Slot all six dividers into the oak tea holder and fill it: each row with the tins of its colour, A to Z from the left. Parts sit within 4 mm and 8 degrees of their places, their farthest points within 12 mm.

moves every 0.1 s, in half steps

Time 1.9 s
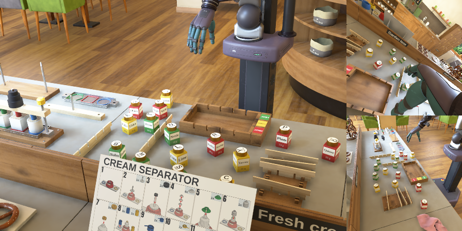C528 R530633634500600500449500414096t515488623i521606624m504606625r487607622l472604602e584550730

R500498503
B504501500
B515502500
B531504500
B545506500
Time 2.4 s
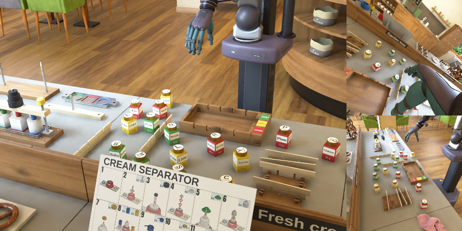C528 R528632630500600500449500414096t515488623i521606624m504606625r487607622l472604602e581550725

B555507500
B559508500
B559508500
B554507500
B546506500
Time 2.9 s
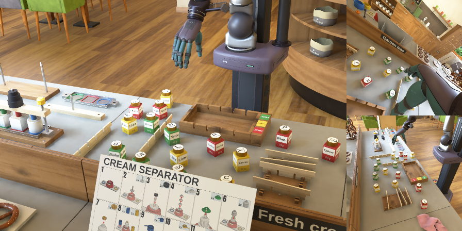C528 R514633598500600500449500414096t515488623i521606624m504606625r487607622l472604602e569550697

B533504500
B518502500
hold
hold
hold
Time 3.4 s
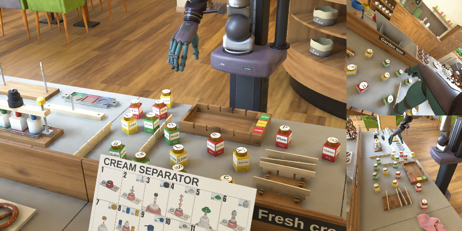C528 R512633593500600500449500414096t515488623i521606624m504606625r487607622l472604602e566550690

hold
hold
hold
hold
hold
hold
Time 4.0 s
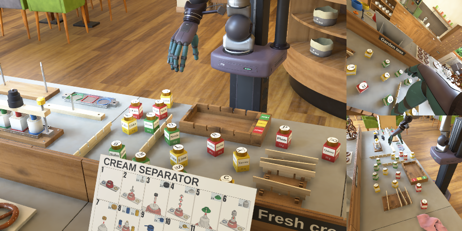C528 R512633593500600500449500414096t515488623i521606624m504606625r487607622l472604602e566550689

Ri501500500r500492501l500499501
Ri502500500m501500500r500462496l502480507
Rm502500500r502438471l505448498
Ri502500500m502500500r503448450l507439471
Rr503476452l505461452
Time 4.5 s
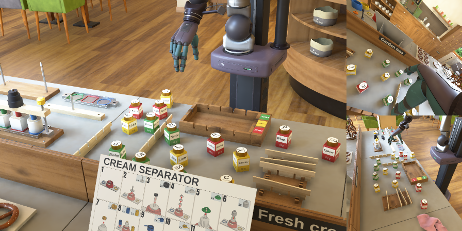C528 R512633593500600500449500414096t515488623i524605624m506606625r490540582l478542587e566550689

Rl502488465
Rl500501484
hold
R491504502500504500500t500511501i500485501m500488500l500501497
R474514504500512500500t500512501
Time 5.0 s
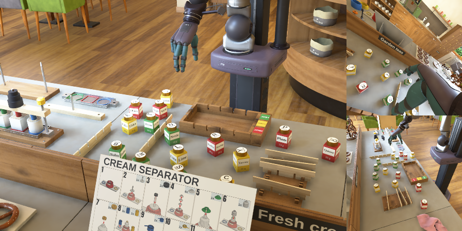C528 R511633593500600500448500415088t515494624i524596626m506599625r490540566l478539560e566550689

R450530504500522500500t500513501i500488500m500488500
R429544504500530500500t500512500i500489500m500488500
R413554504500536500500t500512500i500488500m500488500
R406558505500540500500t500511500i500489500m500488500
R405558506498542501500t500511500i500488500m500488500
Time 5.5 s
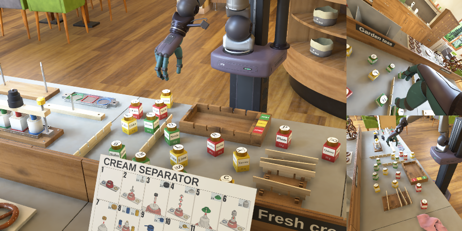C528 R494644593501600501428501430051t515513625i524577626m506580625r490540566l478539560e561552678

R405560506498542501500t500510500i500495500m500488500
R405560506498542501500t500509500i500495500m500495500
R405560506500542500500t500503500m500496500
R405558503501542502500t500503500
R406558505501542502500t500506499i499496499m500495499r500501499l501500499
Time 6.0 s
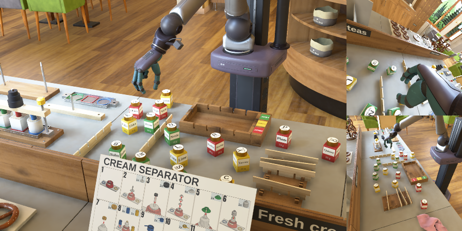C528 R473657594501600501410501457033t515522625i524570626m506570625r490540566l478539560e555560660

R406558505500540503500t500501500i500499500m500499500l501500500
R405560506498540501500i500501500m500501500
R405560506498542501500t500498500
R405562506498542501500i500501500
R406562505498542501500
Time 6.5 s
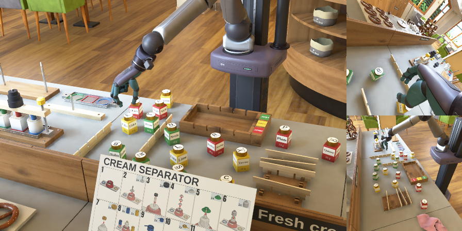C528 R452671594501600500401501487032t515523624i524571625m506571625r490541566l479539560e547575643

R406562505501540502500
R406564505500540500500
R408564503500540500500
R409568505498540501500
R410570504500540503500
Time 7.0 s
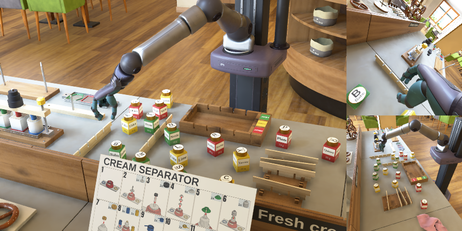C528 R433684595501600500401501515032t515523624i524571625m506571625r490541566l479539560e533596632

R415572505500538503500
R422574504500534500500
R437570504500528500500
R457560503500518500500
R477542501498510501500
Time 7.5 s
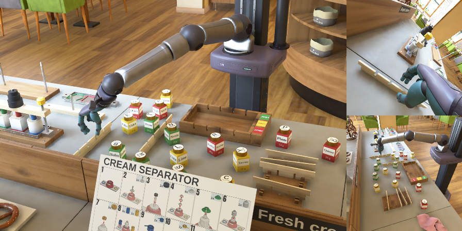C528 R417701595501600501408500539032t515523624i524571625m506571625r490541566l479539560e517623632

R493522501
hold
hold
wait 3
R501496504
hold
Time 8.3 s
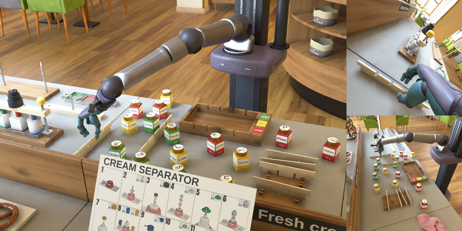C528 R416703595500600500408500540032t515523624i524571625m506571625r490541566l479539560e515626633

R503496503
hold
hold
hold
R498510501t500505500i500495500m500495500
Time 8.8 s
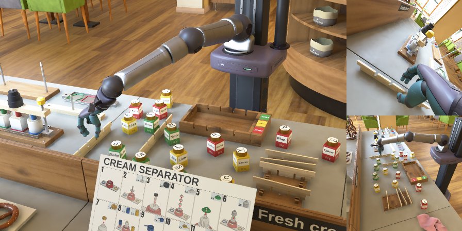C528 R416703595500600500408500540032t515523624i524570625m506570625r490541566l479539560e516626632

R497524500
R497536500i500495500m500495500
R498538501t500504500i500495500m500495500
R501528502i500495500m500495500
R501520502t500504500i500495500m500495500
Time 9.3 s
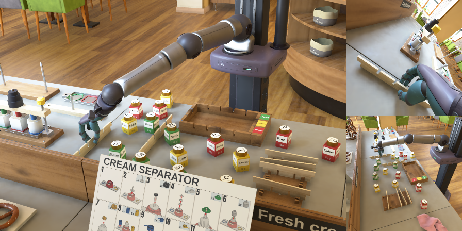C528 R416709595500600500408500540018t515530624i524562626m506562625r490541566l479539560e514632633

Rt500504500i500495500m500495500
R501504502t500504500i500494500m500495500
Rt500504500i500494500m500495500
Rt500504500i500494500m500495500
Rt500504500i500495500m500495500
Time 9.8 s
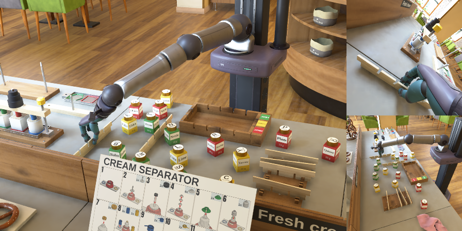C528 R416711595500600500408500540003t515536624i524554626m506554626r490541566l479539560e513633633

Rt500502500i500497499
Rt500504499i499497499m500499499l500500499
R501496502t501509497i498496498m500497498r500500498l500500498
R501492502t501512496i498494498m500496497r500500497l500500497
R501484502
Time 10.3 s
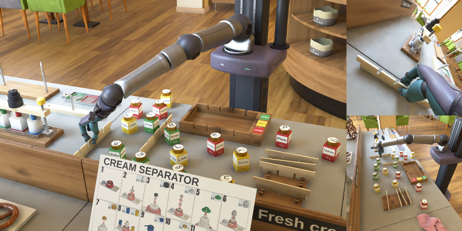C528 R416710595500600500408500540001t515537624i524553626m506553625r490541564l479540558e513633633

R503466503t501511496i499493497m499494497r500500497l501500498
R505446503500498500500r500500497l501500498
R517418504500494500500l500500498
R535402507501488502500i498494498r499500497l500500498
R561400513500478503500
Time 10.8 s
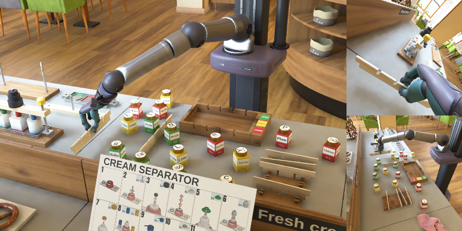C528 R418698595500600500407500537001t515537624i524552625m506553625r490540560l479540554e518620632

R587412517500470503500r500501497l500501498
R606432522500462500500
R619452524500458500500
R626470526500456500500r499501499l500501498
R629480526500456500500
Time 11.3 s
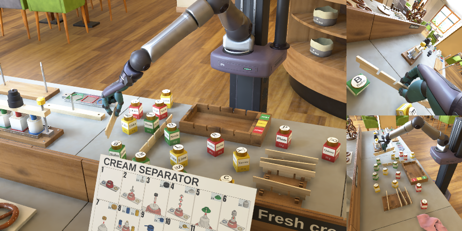C528 R440683599498600499400499510000t515537624i524552626m506553625r490541557l478541552e539589633

R630490527501456502500
R628496529501456502500r500502499
R629502526500454500500
R629502526500454500500
R627504527500454500500
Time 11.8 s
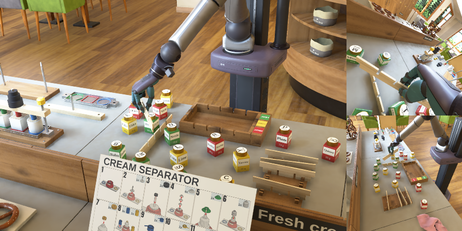C528 R471682605497600499404497472000t515537624i524552626m506553625r490543556l478542551e554572643

R629504526500454500500
R627504524500454500500
R627506524500454500500
R626506526500454500500
R626508526500454500500
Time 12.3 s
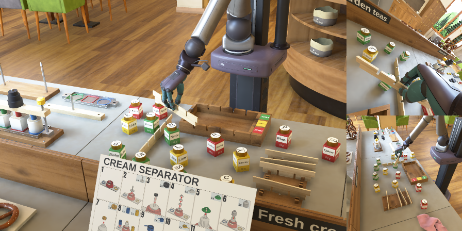C528 R499684610497600498420496440000t515537624i524552626m506553625r490543556l478542551e563562655

R626510526498454501500
R627512524498454501500
R626516526500456500500
R624518524500456500500
R617524525500458500500
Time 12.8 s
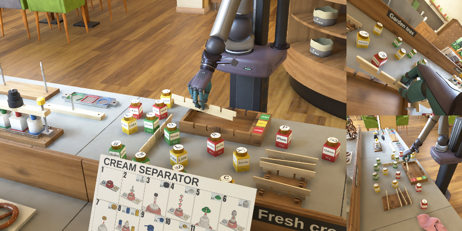C528 R527687615497600496445495417000t515537624i524552626m506553625r490543556l478542551e571557663

R606530522500462500500e531508487
R578536517500472500500
R550536512500482500500
R525526507500490500500
hold
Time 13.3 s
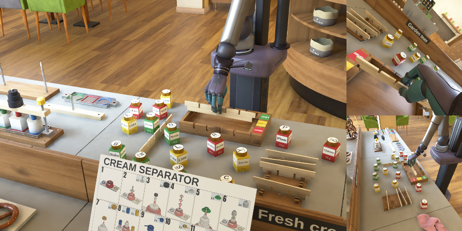C528 R541694618497600496460495408000t515537624i524552626m506553625r490543556l478542551e576560657

hold
R497500503499500498500
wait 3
R500498503
hold
hold
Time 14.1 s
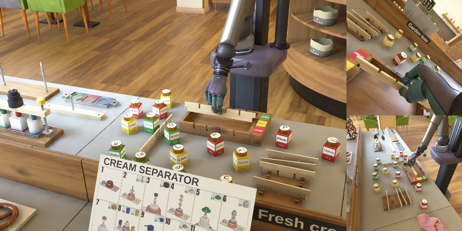C528 R541694618497600496460495408000t515537624i524552626m506553625r490543556l478542551e575561656

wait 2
R497508500499502498500
R496518498498506494500
R496524498
R497526500i498493497m500495498
R498526501
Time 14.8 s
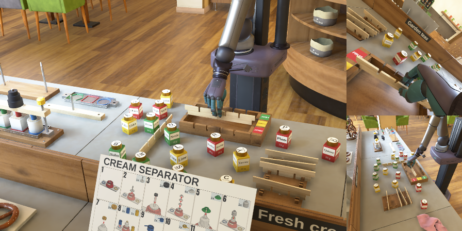C528 R541698617500600495458495409000t515537624i524552626m506553625r490543556l478542551e574564651

R498526501
R498524501
R500520503
R500516503
R500514503
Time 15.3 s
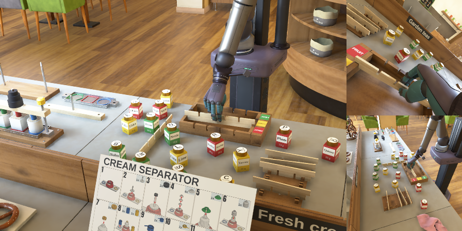C528 R541703617500600495458495409000t515537624i524552625m506553625r490543556l478542551e574569644

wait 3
R498502504
R498500504
R500500506
R502500509
R502502509
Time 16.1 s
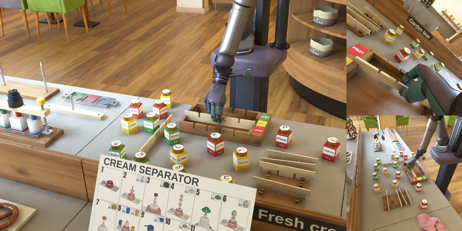C528 R541704617500600494458495409000t515537624i524552625m506553625r490543556l478542551e574570644

R501504507
R500506506
hold
hold
hold
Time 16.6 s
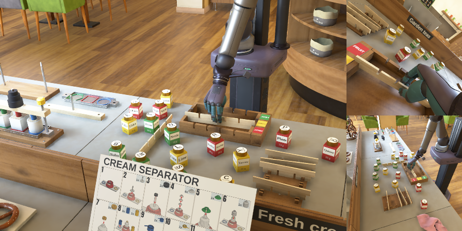C528 R541705617500600495458495409000t515537624i524552625m506553626r490543556l478542551e574570643

Rt502514496i498492498m500494497
Rt503519493i497490496m499491495
R500500503i497489495
R497500500t503519493
R496500498500502500500
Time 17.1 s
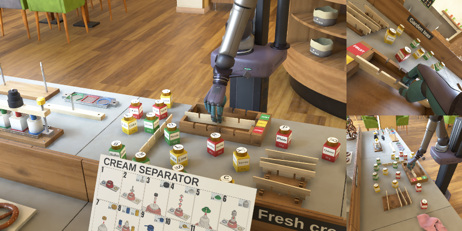C528 R541705617500600495458495409000t515537624i523552625m505553625r490543556l478542551e574570643

R496502498
R496506498498502501500
R497510500
R498512501
R500514503
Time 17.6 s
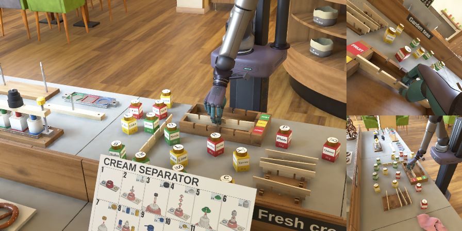C528 R541706617499600494457495410000t515537624i523552625m505553625r490543556l478542551e574572641

R500514503
R500514503
R500516503
R500516503
hold
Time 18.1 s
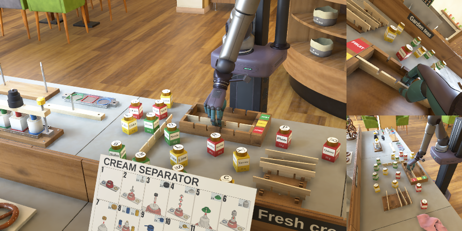C528 R541709617499600494457494410000t515537624i523552625m505552625r490543556l478542551e574575637

R500498503
hold
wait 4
Rt502516495i498491497m500493497
R500496503t501506498i499497499m500497499
Rt500499500i500501500m500501500
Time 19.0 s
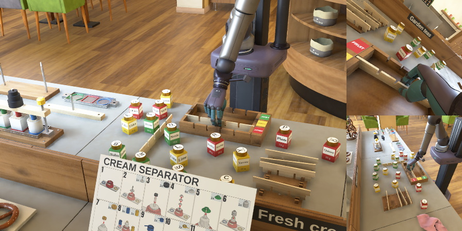C528 R541708617499600494457494410001t515537624i524553626m505553626r490543556l478542551e574575638

R498496501t500497500i500503500m500503500
R498494501t500495500i500505500m500504499
R498492501t500485499i500518499m500516499r500500503l500499501
R500492503t500488500i500516500m500515500r500498506l501498505
R500492503t500493500i500510499m501510500r500497507l500499504
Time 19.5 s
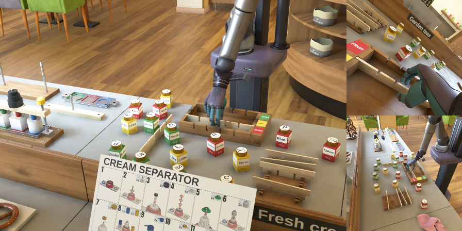C528 R541707617499600494457494410031t515523624i524569626m505569625r490542560l478540554e574574639

R500486503r500499504l501499506
R497476503500502500500r500500502
R493462501500504500500r500500502l501499504
R484452500500510500500r500500502l500500502
R469446495502522499500
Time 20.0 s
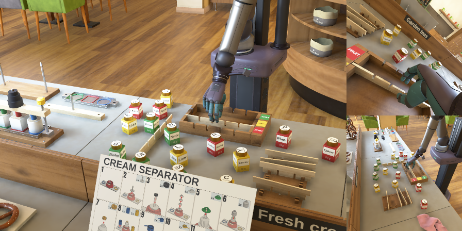C528 R540702617499600494455495411032t515523624i524570625m506570625r490541565l479539559e574568646

R454448493502532499500r500499501
R443454489502540499500r500499501
R436462487502544499500
R433468487502546499500
R433470487500546500500
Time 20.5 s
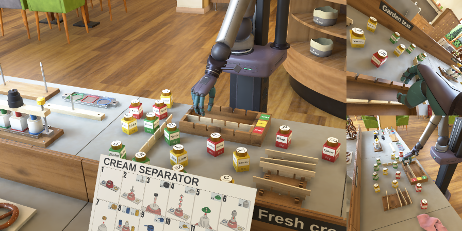C528 R526692614499600496428497430032t515523624i524570625m506570625r490540566l479539560e576561655

R433472487500548500500
R434476488500548500500
R434478486502546499500
R433478487502546499500
R433480487502546499500
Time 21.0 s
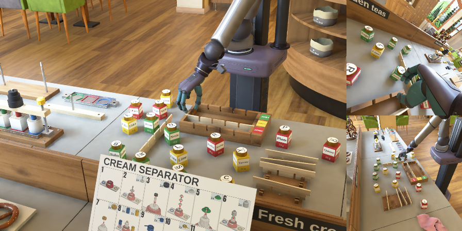C528 R511687610499600498408498460032t515523624i524570625m506570625r490540566l479539560e584566651

R433482487500548500500
R433484487500548500500
R433486487500546500500
R431492488502546499500
R430496489502546499500
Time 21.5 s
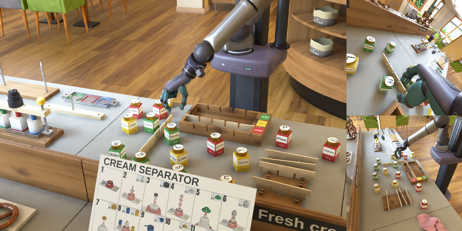C528 R497684607499600499400499495032t515523624i524570625m506570625r490540566l479539560e590577639

R431504488502548499500e487570437
R434512488502548499500
R434526488502546499500
R435540490502544499500
R445560492500536500500
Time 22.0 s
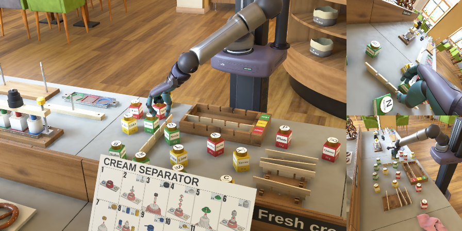C528 R482689604500600500405500530032t515523624i524570625m506570625r490540566l479539560e585594625

R458576494500530500500
R475576498500518500500
R487564501
R496538501
hold
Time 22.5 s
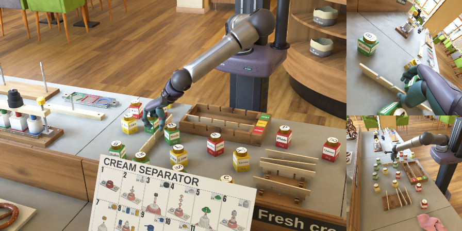C528 R478702603500600500408500540032t515523624i524570625m506570625r490540566l479539560e578608618

hold
R500500503
hold
R500502503t500505500i500497500m500496500
R500510500500502500500
R502522499i500497500m500496500
R502532499t500504500i500497500m500496500
